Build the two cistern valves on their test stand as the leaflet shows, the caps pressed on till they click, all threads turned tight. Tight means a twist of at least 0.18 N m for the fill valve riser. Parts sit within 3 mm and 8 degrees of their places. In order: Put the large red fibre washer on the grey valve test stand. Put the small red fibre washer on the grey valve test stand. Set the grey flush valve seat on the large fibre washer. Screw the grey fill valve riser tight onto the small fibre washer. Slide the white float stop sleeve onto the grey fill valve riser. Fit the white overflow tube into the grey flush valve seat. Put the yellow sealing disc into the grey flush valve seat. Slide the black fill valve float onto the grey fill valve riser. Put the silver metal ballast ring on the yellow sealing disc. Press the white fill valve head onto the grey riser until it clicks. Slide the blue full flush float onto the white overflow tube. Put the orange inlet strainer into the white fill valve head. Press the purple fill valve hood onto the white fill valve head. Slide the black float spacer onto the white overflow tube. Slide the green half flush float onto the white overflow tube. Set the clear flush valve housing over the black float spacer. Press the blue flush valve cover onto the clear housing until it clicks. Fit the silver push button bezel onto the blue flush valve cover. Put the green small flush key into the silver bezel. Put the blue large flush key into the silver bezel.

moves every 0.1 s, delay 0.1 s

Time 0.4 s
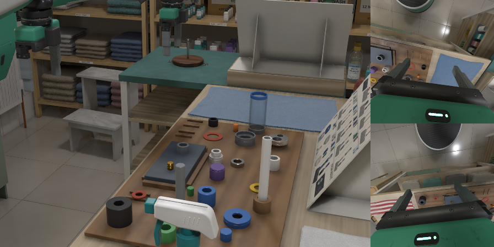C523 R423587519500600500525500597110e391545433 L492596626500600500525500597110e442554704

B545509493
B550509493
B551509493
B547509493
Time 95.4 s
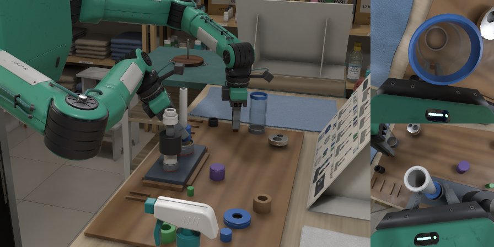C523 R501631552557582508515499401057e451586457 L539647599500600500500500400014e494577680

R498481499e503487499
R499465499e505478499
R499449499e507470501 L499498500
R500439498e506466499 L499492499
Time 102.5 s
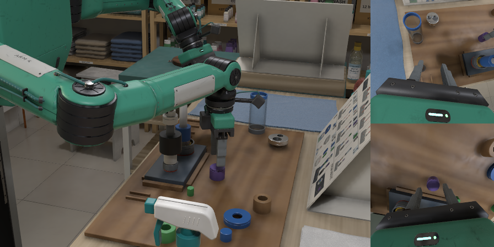C523 R521639528500600500515500401054e455581461 L522622604543584468440501420045e471567710

L503539510498503498500
L500525503
L499511500
L498503499
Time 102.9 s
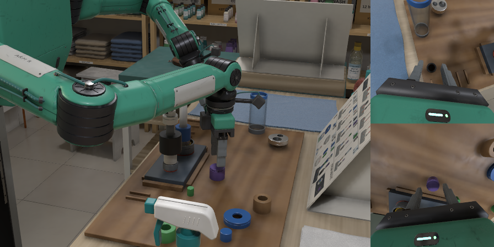C523 R521639527500600500515500401054e455581461 L524639610544582463435501424045e465571714

hold
hold
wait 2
R498499499 L499498498
R498499498 L499498497
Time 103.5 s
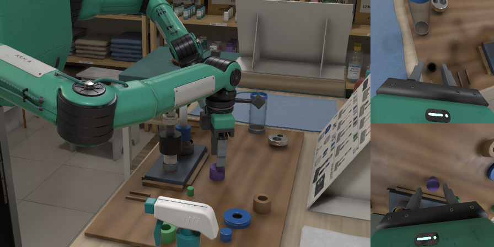C523 R521639527500600500515500401054e455581461 L524640610544582463435500424045e465572714

hold
hold
hold
R499504499
R499509499
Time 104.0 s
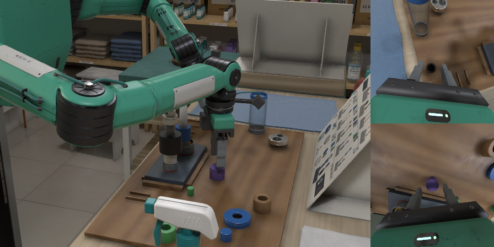C523 R521639527500600500515500401054e455581461 L524640609544582463435501424045e466572714

R499516499
R499520500
R498517500
R498511499
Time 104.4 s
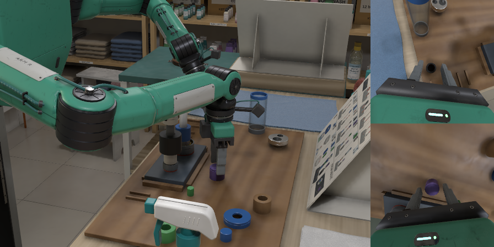C523 R521645527500600500515500401054e455584461 L524640609544582463435501424045e466572714

R499505499
hold
hold
hold
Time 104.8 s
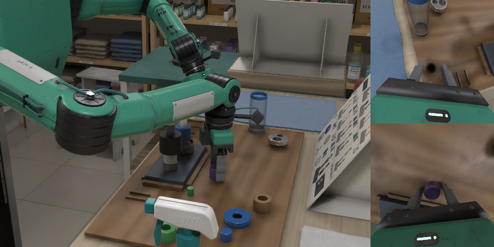C523 R521649527500600500515500401054e454586462 L524640609544582463435500424045e466572714

R499498499500500499460
R499498499500500499460
R498499499500500500460
hold
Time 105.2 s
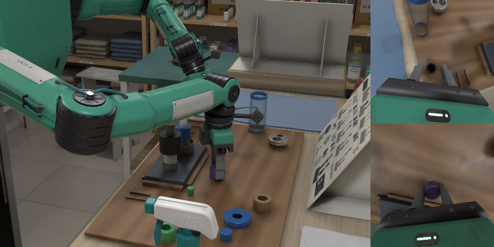C523 R521649527500600499515499401037e454586462 L524640609544582463435500424045e466572714

R499494500
R499484500
R498467500
R495449499
R490437499
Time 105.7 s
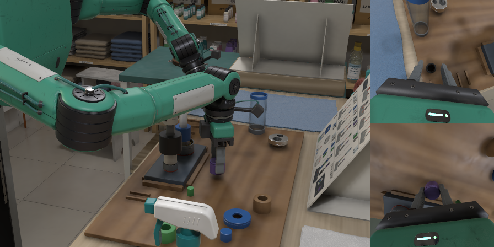C523 R521642527500600500515500401037e455583461 L524640609544582463435500424045e466572714

R484434499
R477436500
R470439500
R461445500e492469486
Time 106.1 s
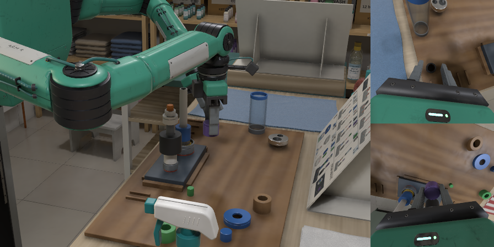C523 R515616527501600500515500401037e454570457 L524640609544582463435500424045e466572714

R453453500e487463482 Le501501499
R454470500e486472483 Le503496498
R463492500
R476510499
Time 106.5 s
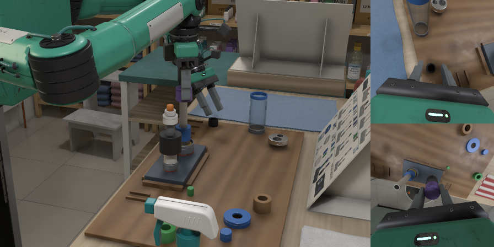C523 R498596527501600500515499401037e449557449 L524640609544582463435500424045e466571714

R489518499
R497515500
R499507500
L498498500
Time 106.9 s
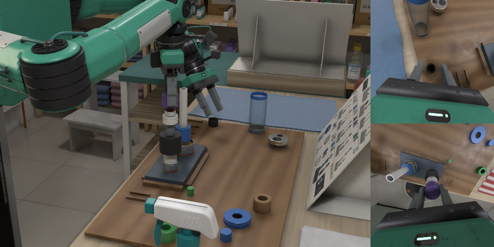C523 R492602527500600500515500401037e447560447 L524640609544582463435500424045e466571714

hold
hold
R498500499
hold
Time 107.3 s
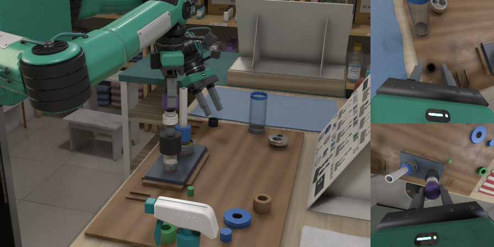C523 R492602527500600500515500401037e447560447 L524640610544582463435501424045e466571714

R497501499
R497503499
R498504500
R499504500
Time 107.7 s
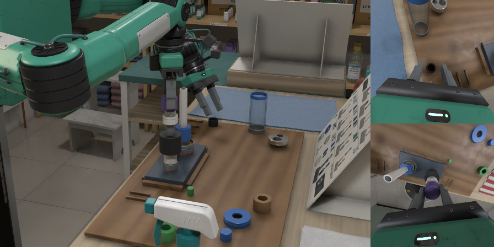C523 R492603527500600500515500401037e447561447 L524640610544582463435500424045e466571714

R499504499
R498505499
R498506499
R498505499
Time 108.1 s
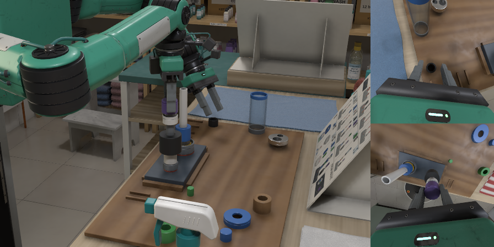C523 R492605527500600500515500401037e447562447 L524640610544582463435500424045e466571714

R498503499
hold
R498501499
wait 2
R498504499 L499502499
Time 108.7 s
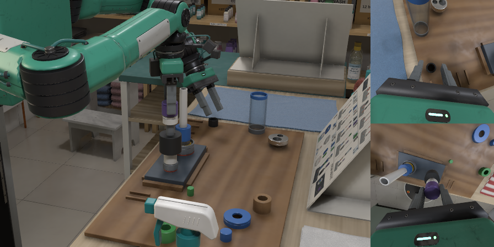C523 R492606527501600500515500401037e447562446 L524639610544582463435500424045e466571714

R498506499 L499507499
R498509499 L499513499
R498512499 L499516499
L499514499
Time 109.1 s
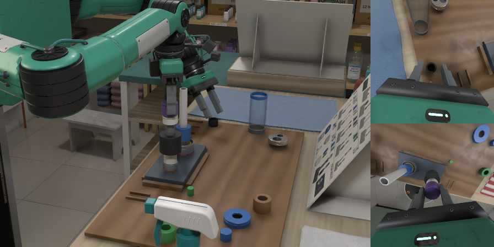C523 R492606527501600500515500401037e447563446 L524642610544582463435501424045e467572713

L499509499
R497507499
R497504499
R497502499
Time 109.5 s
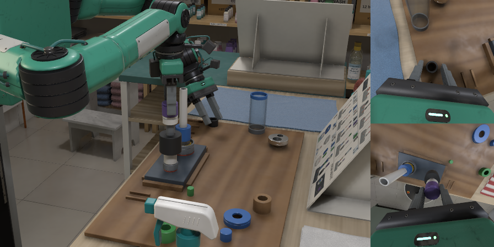C523 R492607527501600500515500401037e447563446 L524647609544582463435500424045e467574712

R497500499
hold
hold
hold
R498499499500500500500
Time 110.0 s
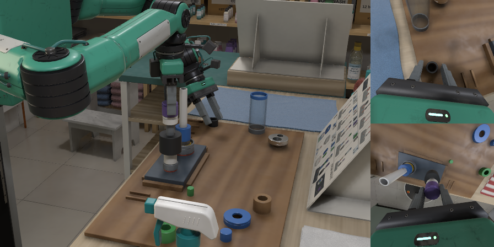C523 R492607527501600500515500401037e447563446 L524647609544582463435501424045e467574713

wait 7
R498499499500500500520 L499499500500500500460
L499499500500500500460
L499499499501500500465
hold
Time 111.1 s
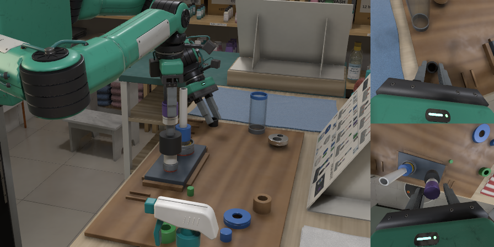C523 R492607527501600500515500401057e447563446 L524647610544582463435500424029e467573713

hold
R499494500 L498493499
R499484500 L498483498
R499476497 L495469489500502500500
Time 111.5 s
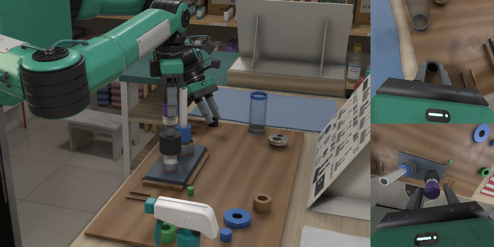C523 R492606527501600500515500401057e447562446 L524646609544582464435501424028e467573712

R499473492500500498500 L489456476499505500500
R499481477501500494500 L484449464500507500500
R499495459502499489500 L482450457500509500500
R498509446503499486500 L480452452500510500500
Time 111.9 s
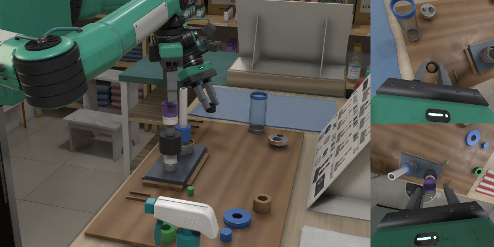C523 R492597524504600500515500401057e444558443 L520630601542582461431500427029e471570710

R498518442503499484500 L479453451500510500500
R498524442502499484500 L479455451500510500500e534485464
R499527444502499485500 L478458451500510500500e534482461
R499530446503499485500 L478459450500510500500
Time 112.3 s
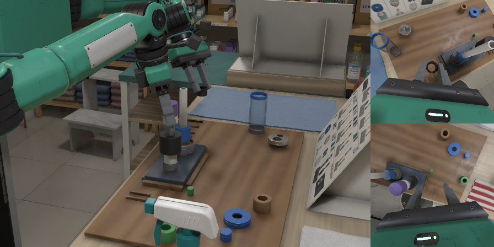C523 R492603500526597504517500401057e421565426 L513610581536582455421500438028e484565698

R499532447503499485500 L478462449500511500500
R498536450502499486500 L479470451500510500500
R498539453502500487500e448507490 L481480458499509500500
R499542461502500489500e459506494 L487493471499506500500
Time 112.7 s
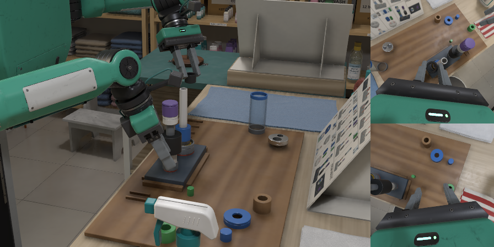C523 R492617477545589508519500402057e394572416 L504595559528582451413500451028e497558679

R499543470501500491500 L493505487
R499538482501499494500 L498509497499501500500
R500527493 L499505501
R500514500
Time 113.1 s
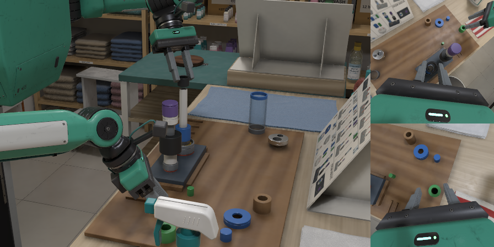C523 R492635464556582511519500402057e380575414 L500595551525582449410500456028e500558671

L499500502
R499500501
hold
hold
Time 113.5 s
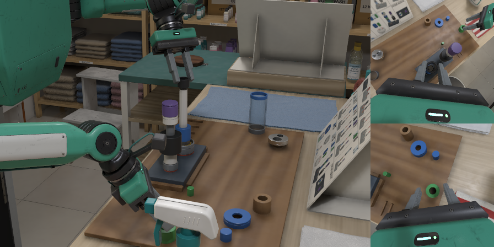C523 R492639463556582511520500402057e380576415 L500596551525582448410500456028e500558671

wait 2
R500498503 L500499503
hold
L499500503
R500499501
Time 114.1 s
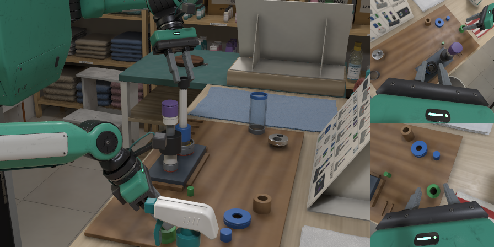C523 R492639464556582511520500402057e380576415 L501596551525582448410500456028e500559672

hold
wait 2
L499500501
L499502501
L499504501
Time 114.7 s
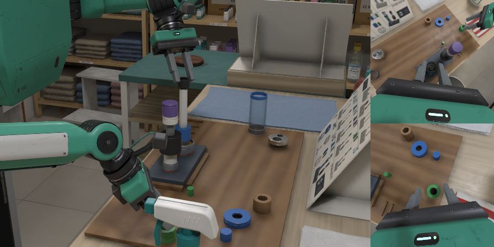C523 R492639464556582511520500402057e381576415 L501596552525582448410500456028e500559672

L499505501
L499505501
L499503501
L499501501
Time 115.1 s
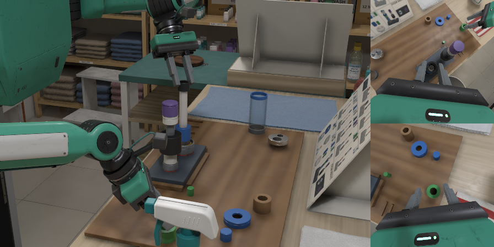C523 R492639464556582511520500402057e381576415 L501599551525582448410500456028e500560672

hold
hold
R499503501499501500500 L499503501
R499508501 L499509501
R499514502 L499519501
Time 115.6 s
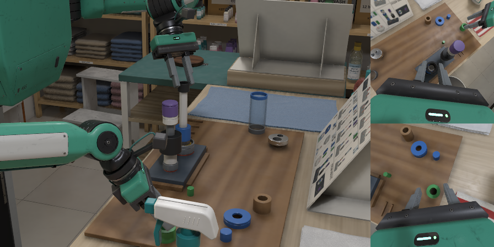C523 R492639463556582510519499402057e381576415 L500599551525582448410500456028e500561672

R499517501 L499527501
R499515501 L499533501
R499509501 L499535501
R499504501 L499532501e499514500
